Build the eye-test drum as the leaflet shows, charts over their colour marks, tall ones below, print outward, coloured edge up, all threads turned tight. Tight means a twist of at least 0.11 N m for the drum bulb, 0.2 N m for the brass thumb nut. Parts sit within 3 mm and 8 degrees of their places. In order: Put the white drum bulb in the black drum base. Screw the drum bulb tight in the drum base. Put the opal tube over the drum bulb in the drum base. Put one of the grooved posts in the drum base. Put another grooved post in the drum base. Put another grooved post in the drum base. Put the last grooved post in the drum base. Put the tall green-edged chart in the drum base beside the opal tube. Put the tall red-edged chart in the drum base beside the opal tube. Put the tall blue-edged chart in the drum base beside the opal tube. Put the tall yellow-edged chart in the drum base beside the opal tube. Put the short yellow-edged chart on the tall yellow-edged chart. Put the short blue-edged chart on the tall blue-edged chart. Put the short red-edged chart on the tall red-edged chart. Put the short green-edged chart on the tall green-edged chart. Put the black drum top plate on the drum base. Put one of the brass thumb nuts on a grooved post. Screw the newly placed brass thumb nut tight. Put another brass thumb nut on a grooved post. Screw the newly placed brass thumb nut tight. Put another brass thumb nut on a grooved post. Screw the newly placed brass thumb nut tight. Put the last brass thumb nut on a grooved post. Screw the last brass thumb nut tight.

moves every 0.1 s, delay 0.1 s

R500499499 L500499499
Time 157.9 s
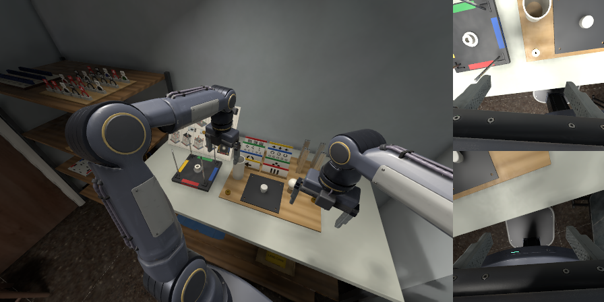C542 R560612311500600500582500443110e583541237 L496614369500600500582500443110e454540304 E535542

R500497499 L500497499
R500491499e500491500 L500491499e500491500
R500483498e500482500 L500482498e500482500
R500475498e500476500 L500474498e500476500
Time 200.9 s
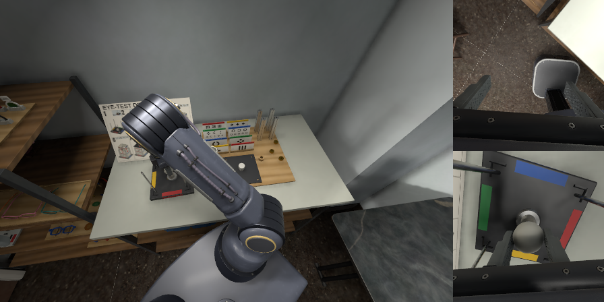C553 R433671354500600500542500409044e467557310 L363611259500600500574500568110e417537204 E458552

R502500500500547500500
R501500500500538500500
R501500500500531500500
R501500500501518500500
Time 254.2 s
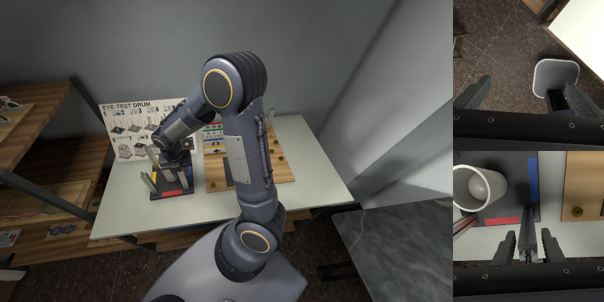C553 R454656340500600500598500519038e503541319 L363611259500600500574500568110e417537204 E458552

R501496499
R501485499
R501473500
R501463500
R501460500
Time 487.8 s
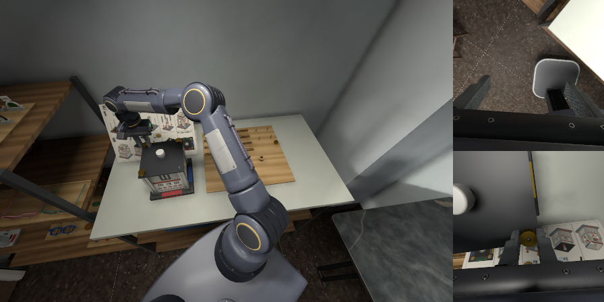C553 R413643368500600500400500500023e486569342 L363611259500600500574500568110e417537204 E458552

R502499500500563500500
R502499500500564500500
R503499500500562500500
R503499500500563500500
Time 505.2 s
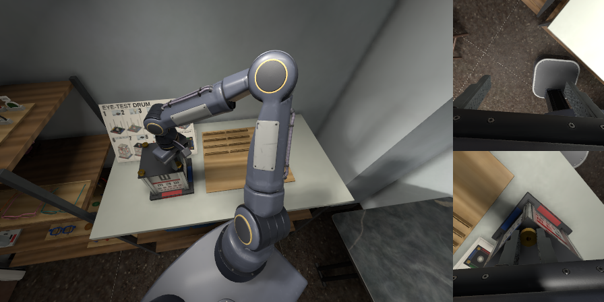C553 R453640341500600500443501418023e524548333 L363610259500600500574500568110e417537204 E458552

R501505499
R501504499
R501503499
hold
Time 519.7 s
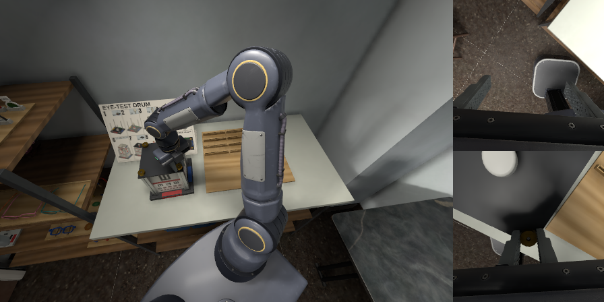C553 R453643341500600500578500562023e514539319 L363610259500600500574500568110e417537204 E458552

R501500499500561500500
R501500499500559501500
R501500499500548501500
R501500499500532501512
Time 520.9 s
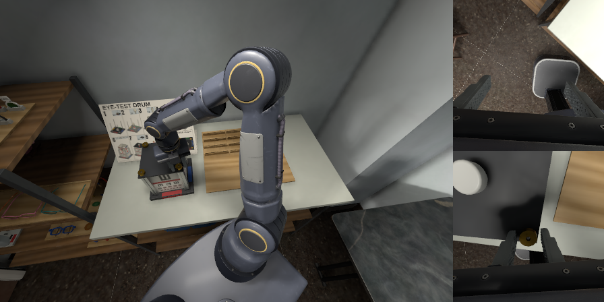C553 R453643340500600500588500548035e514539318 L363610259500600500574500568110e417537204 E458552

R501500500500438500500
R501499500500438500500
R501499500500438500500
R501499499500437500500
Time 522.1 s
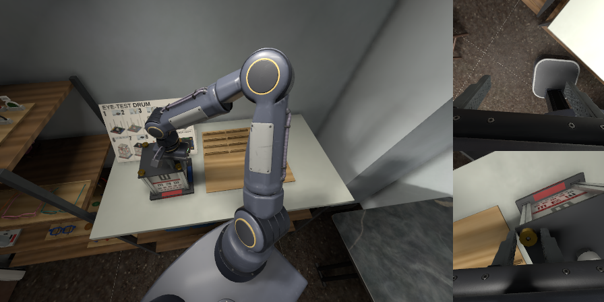C553 R453643341500600500400500502035e521545330 L363610259500600500574500568110e417537204 E458552

R501500499500439500500
R501499500500440500479
R501499500500451500500
R501499499500466500500
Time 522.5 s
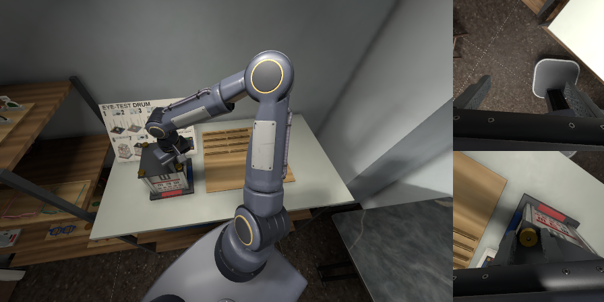C553 R453643340500600500434500424035e523548334 L363610259500600500574500568110e417537204 E458552

R500500499500482500500
hold
hold
hold
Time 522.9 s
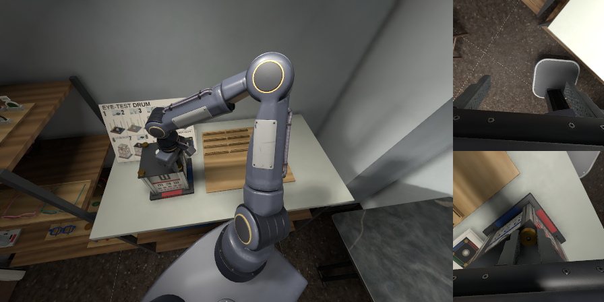C553 R453643340500600500462500408024e524550336 L363610259500600500574500568110e417537204 E458552

hold
hold
R501500499500514501500
R501500499500530501500
R501500499500546500500
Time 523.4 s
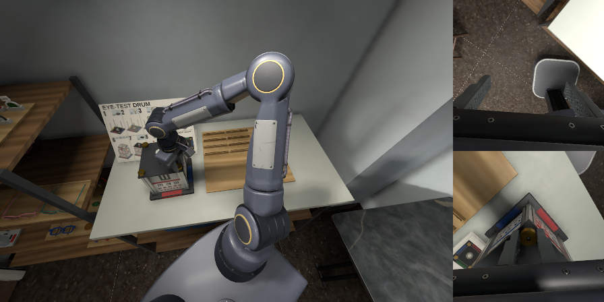C553 R453643340500600500450500413024e524550335 L363610259500600500574500568110e417537204 E458552

R501500499500556500500
R501500499500562500500
R501500499500562500500
R501500499500561500500
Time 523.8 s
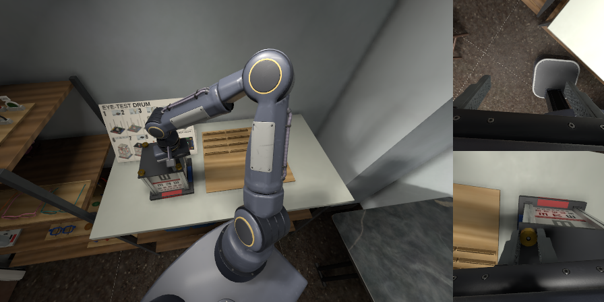C553 R453643340500600500404500474024e522546331 L363610259500600500574500568110e417537204 E458552

R501500499500562500500
R501500499500562500500
R501500499500561500500
R501500499500561501500
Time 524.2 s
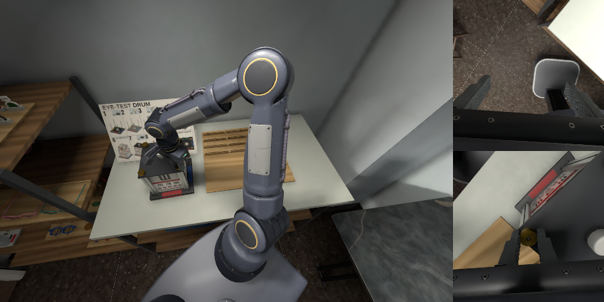C553 R453643340500600500418500557024e519544327 L363610259500600500574500568110e417537204 E458552

R501500499500563501500
R501500499500562500500
R501500499499562500500
R501500499499562500500
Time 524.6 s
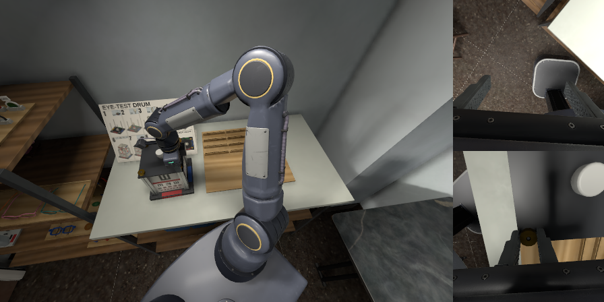C553 R453643340500600500491500600024e517541323 L363610259500600500574500568110e417537204 E458552

R501500499500563500500
R501500500500563500500
R501500500500561500500
R501500500500562500500
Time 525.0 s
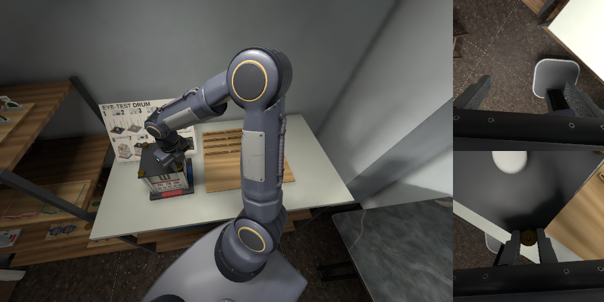C553 R453643340500600500572500569023e514540320 L363610259500600500574500568110e417537204 E458552

R501500500500561500500
R501500500500562500500e495497494
R501500500500559500500
R501500500500547500500
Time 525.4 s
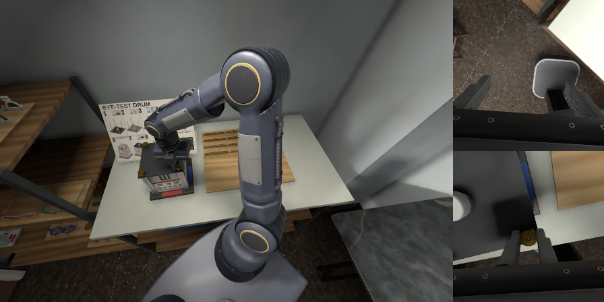C553 R453643341500600500599500490023e512538316 L363610259500600500574500568110e417537204 E458552

R501500500500532500512
R501500500500504500500
R501500500500478500500
R501500500500456500500
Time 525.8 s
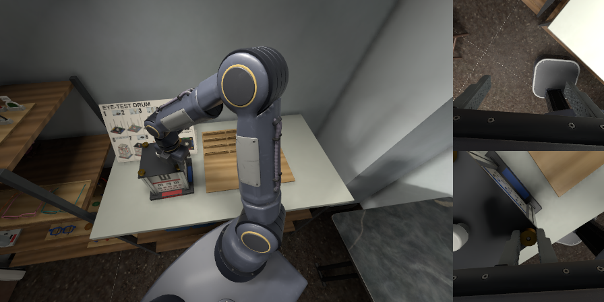C553 R453643341500600500592500462023e511538315 L363610259500600500574500568110e417537204 E458552

R501500500500445500500
R501500499500440500500
R501499499500437500500
R501499499500438500500
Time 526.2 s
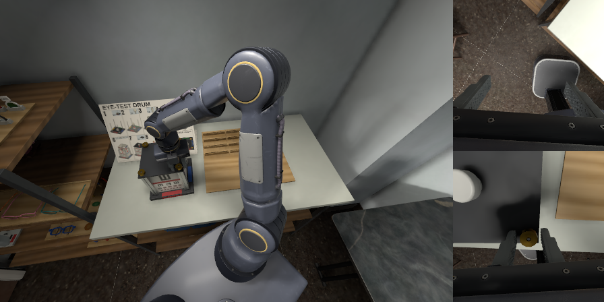C553 R453643340500600500593500537035e513539318 L363610259500600500574500568110e417537204 E458552

R501499499500437500500
R501500499500439500500
R501500500500438500500
R501499500500438500500
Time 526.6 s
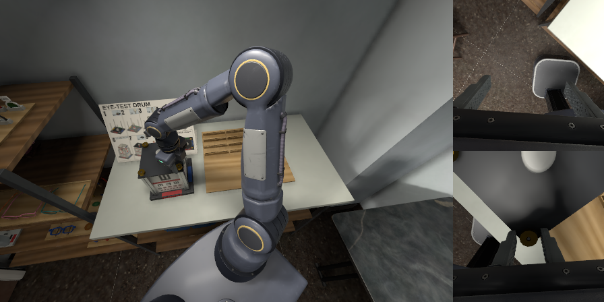C553 R453643340500600500530500596035e515540321 L363610259500600500574500568110e417537204 E458552

R501499500500439500500
R501499499500438500500
R501500499500438500500
R501500499500439500500
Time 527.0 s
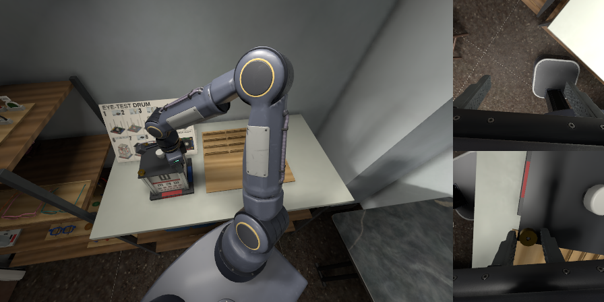C553 R453643340500600500445500584035e518542325 L363610259500600500574500568110e417537204 E458552

R501500499500439500500
R501499500500439501500
R501499500500439501500
R501499499501437500500
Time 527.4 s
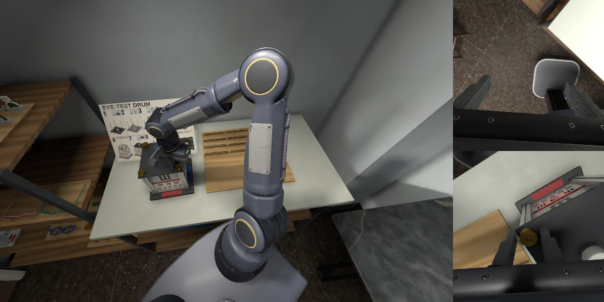C553 R453643341500600500401500513035e520545329 L363610259500600500574500568110e417537204 E458552

R501500499501438500500e506509513
R501500499500438500500
R501500500500442500479
R500499500500452500500
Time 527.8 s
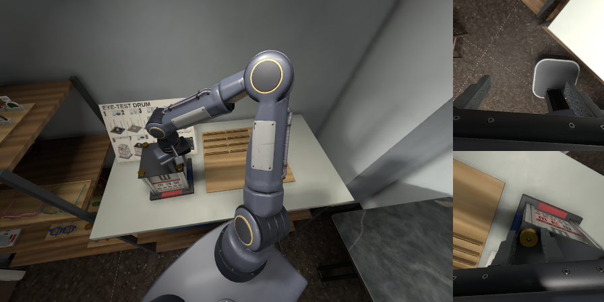C553 R454643340500600500427500432035e523548333 L363610259500600500574500568110e417537204 E458552

R501499499500465500500
R501499499500482500500
R501500499500493500500
R501500500500499500500
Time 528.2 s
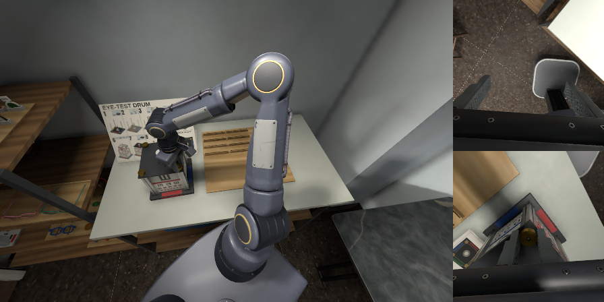C553 R453643340500600500461500408025e524550336 L363610259500600500574500568110e417537204 E458552

hold
hold
hold
R501500500500515500500
R501500500500531500500
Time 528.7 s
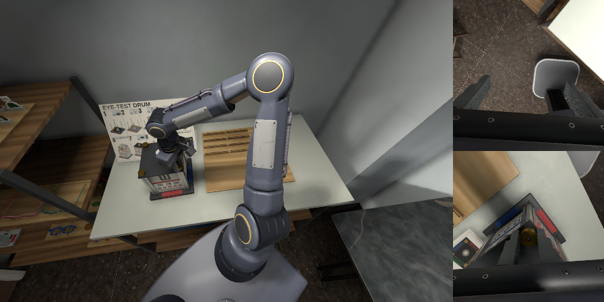C553 R453643340500600500461500408024e524550336 L363610259500600500574500568110e417537204 E458552

R501500500500546500500
R501500500500555500500
R501500500500562500500
R501500500500562500500
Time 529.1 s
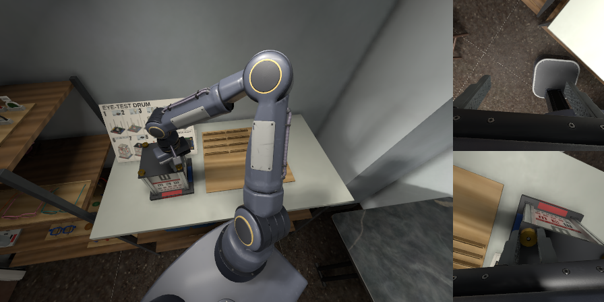C553 R453643341500600500411500454024e522548333 L363611259500600500574500568110e417537204 E458552

R501500500501562500500
R501500500501563500500
R501500500500562500500
R501500500500562500500
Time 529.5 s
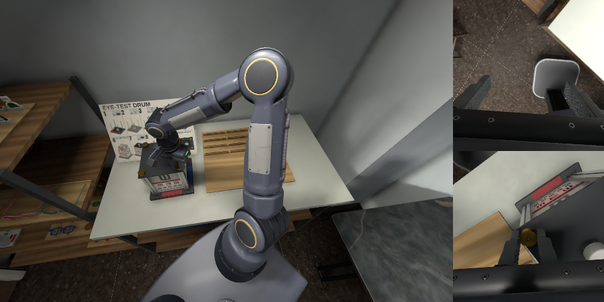C553 R453643341500600500408500540024e520544329 L363611259500600500574500568110e417537204 E458552

R501500500500562500500
R501500500500562500500
R501500500500563500500
R501500500500563500500
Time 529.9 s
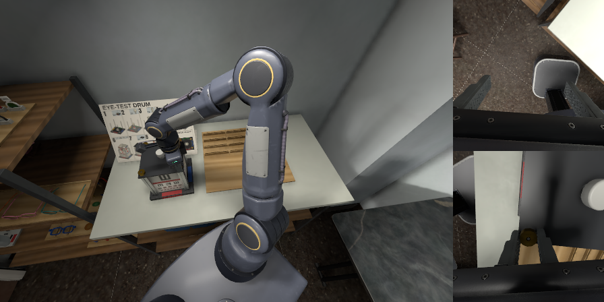C553 R453643341500600500472500596024e517542325 L363611259500600500574500568110e417537204 E458552

R501500500500562500500
R501500499500563500500
R501500499500562500500
R501500499500561500500
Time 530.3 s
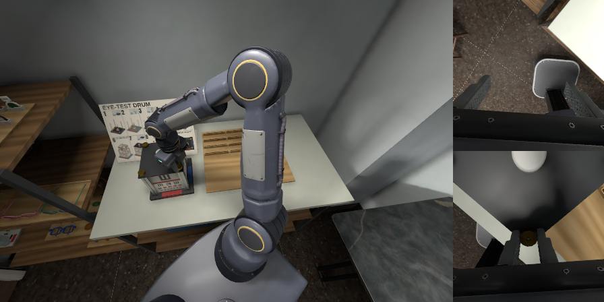C553 R453643341500600500557500582024e515540321 L363611259500600500574500568110e417537204 E458552

R501500499500563500500
R501500499500562500500e496498494
R501500499500562500500
R501500499500559500500
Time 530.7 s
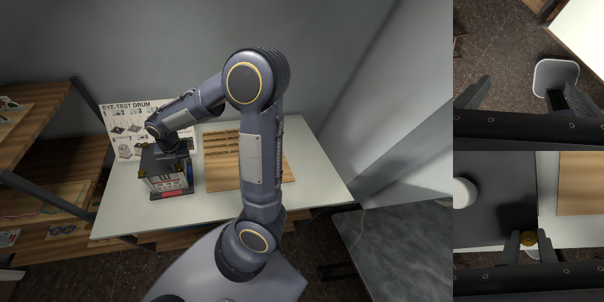C553 R453643341500600500600500507024e513539317 L363610259500600500574500568110e417537204 E458552

R501500499500548500500
R501500499500532500511
R501500499500506500500
R501500499500479500500
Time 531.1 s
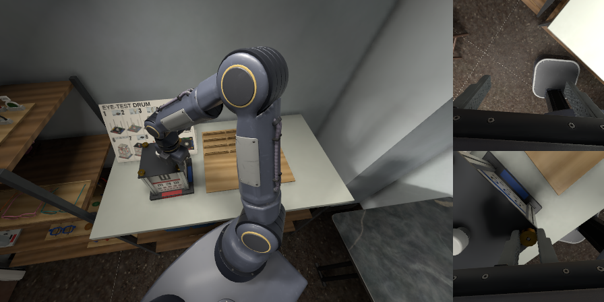C553 R453643340500600500587500450024e511538315 L363610259500600500574500568110e417537204 E458552

R501500500500458500500
R501499500500447500500
R501499500500441500500
R501499500500440500500
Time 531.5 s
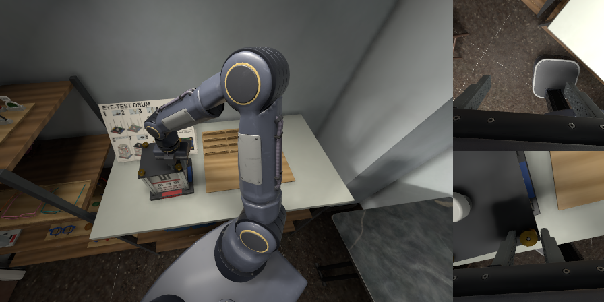C553 R453643340500600500600500509035e512538317 L363610259500600500574500568110e417537204 E458552

R501500500500440500500
R501499499500442501479
R501500499500454500500
R501499499500467500500
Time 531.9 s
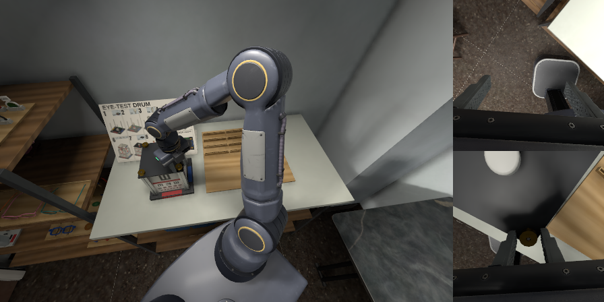C553 R454643340500600500562500579035e515540320 L363610259500600500574500568110e417537204 E458552

R501500500500482500500
R501499500
hold
hold
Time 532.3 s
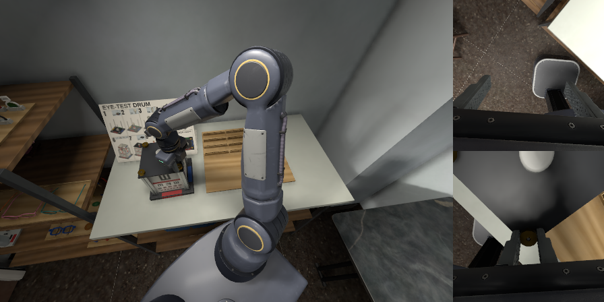C553 R453643340500600500542500591023e515540322 L363610259500600500574500568110e417537204 E458552

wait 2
R501499499500513500500
R501500499500528500500
R501500499500543500500
R501500499500551500500
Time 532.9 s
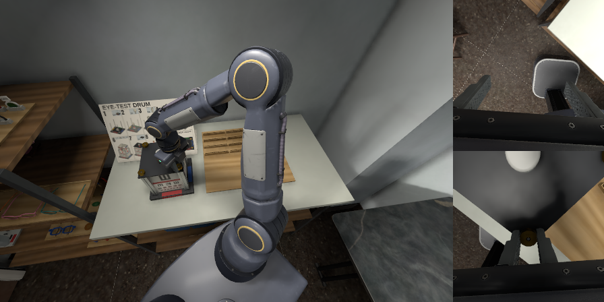C553 R453643340500600500559500581023e515540321 L363610259500600500574500568110e417537204 E458552

R501500499500555500500
R501500499500558500500
R501500499500557500500
R501500499500557500500
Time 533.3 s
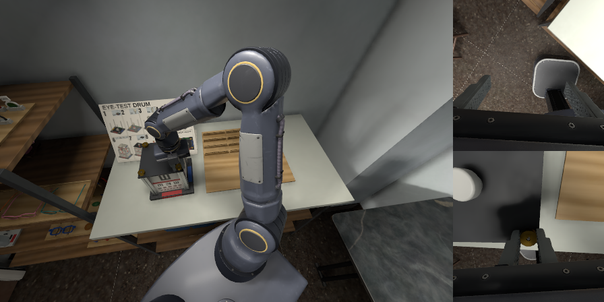C553 R453643340500600500598500519023e513539317 L363610259500600500574500568110e417537204 E458552

R501500499500558500500
R501500499500557500500
R501500499500552500500
R501500499500544500500
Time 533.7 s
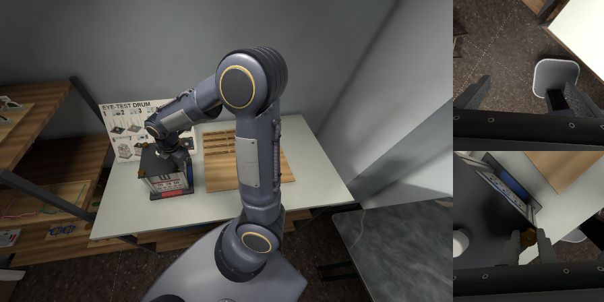C553 R453643340500600500581500441023e510537313 L363610259500600500574500568110e417537204 E458552

R501500499500537500500
R501500500500529500500
R501500500500517500500
R501500500500507500500
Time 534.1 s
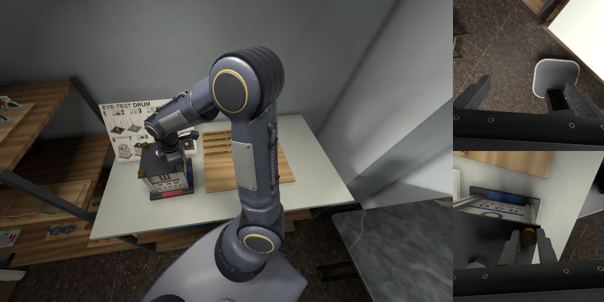C553 R453643340500600500540500409023e508537311 L363610259500600500574500568110e417537204 E458552

hold
hold
R501499500500501501515
hold
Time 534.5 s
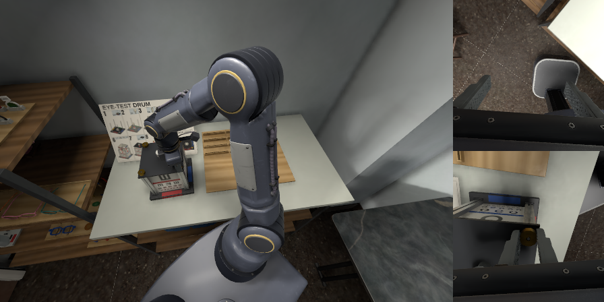C553 R453643341500600500535500407023e507537310 L363610259500600500574500568110e417537204 E458552

hold
hold
hold
R501500499
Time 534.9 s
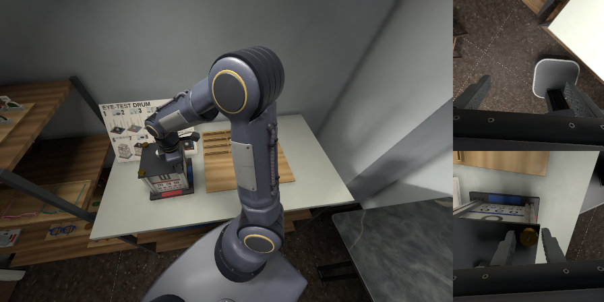C553 R453643341500600500535500406038e508537310 L363610259500600500574500568110e417537204 E458552

R501498499
R502487499
R504474499500500500540
R512466497500500500540
R523465495500500500540
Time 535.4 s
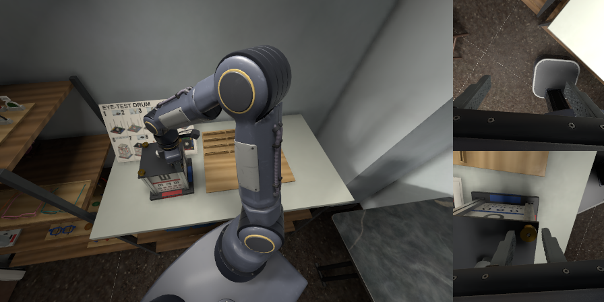C553 R454639340500600500535500406038e511536309 L363610259500600500574500568110e417537204 E458552

R537468492500500500540
R546472490500500500540
R552477489500500499540
R555480489500500499540
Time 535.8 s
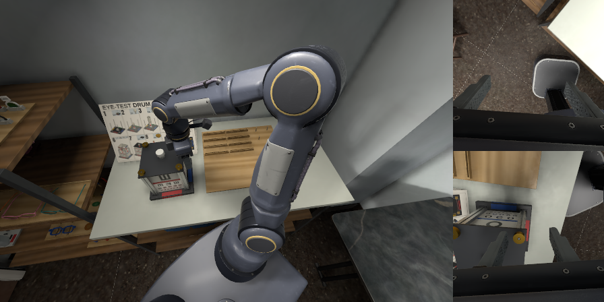C553 R467625338499600500535500406068e530534304 L363610259501600500574500568110e417537204 E458552

R555484489500500499531
R553486489
R544489491
R533491493
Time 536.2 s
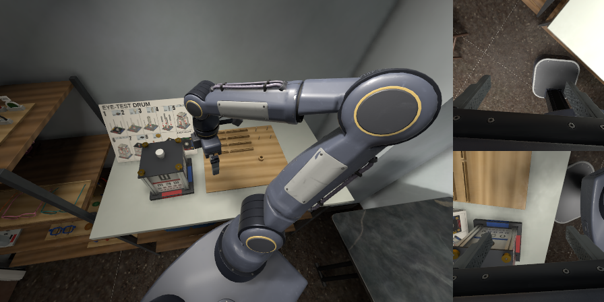C553 R489618333499600500535500406110e556539298 L363610259501600500574500568110e416537204 E458552

R519495495
hold
hold
hold
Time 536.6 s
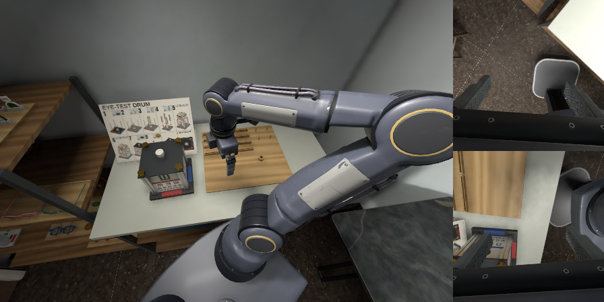C553 R497616331500600500535500406110e565543295 L363610259500600500574500568110e416537204 E458552

R501499500
hold
hold
hold
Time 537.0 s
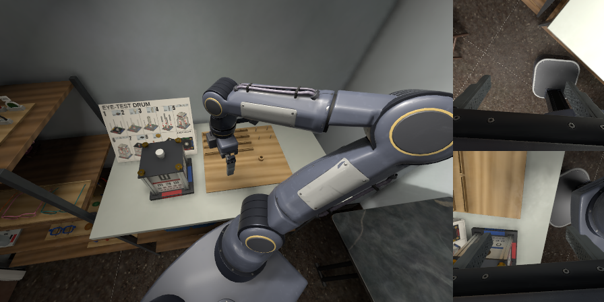C553 R497616332500600500535500406110e565543295 L363610259500600500574500568110e416537204 E458552

hold
hold
hold
hold
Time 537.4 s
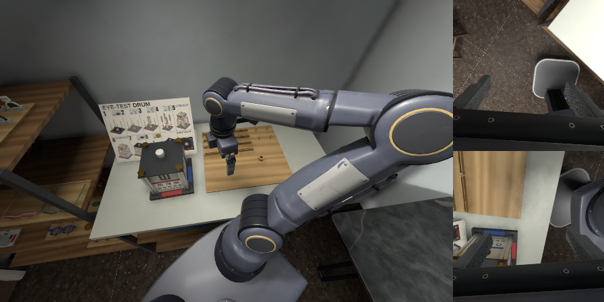C553 R497616332500600500535500406110e565543295 L363610259500600500574500568110e416537204 E458552

hold
hold
R501500499
done
